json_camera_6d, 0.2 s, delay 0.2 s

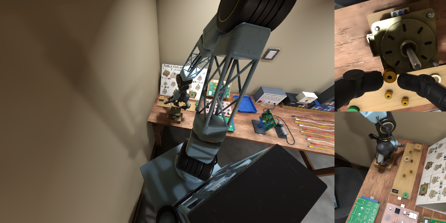R 108 -37 928, 0 60 80, -88 -38 29, 17, tips 0 -21 158, 30 125 157, 0 20 160, -30 125 157. Base. Camera 836, 0 -60 -80
{"arm": {"position": [0.108, -0.037, 0.928], "rotation": [-0.475, 0.702, -0.531, -0.880, -0.378, 0.288], "gripper": 0.017, "thumb": [0.000, -0.021, 0.158], "index": [0.030, 0.125, 0.157], "middle": [0.000, 0.020, 0.160], "ring": [-0.030, 0.125, 0.157]}, "base": [0.000, 0.000, 0.000]}

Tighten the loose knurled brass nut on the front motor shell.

{"arm": {"position": [0.108, -0.037, 0.928], "rotation": [-0.474, 0.702, -0.531, -0.881, -0.377, 0.287], "gripper": 0.009, "thumb": [0.000, -0.017, 0.158], "index": [0.030, 0.125, 0.157], "middle": [0.000, 0.014, 0.160], "ring": [-0.030, 0.125, 0.157]}, "base": [0.000, 0.000, 0.000]}
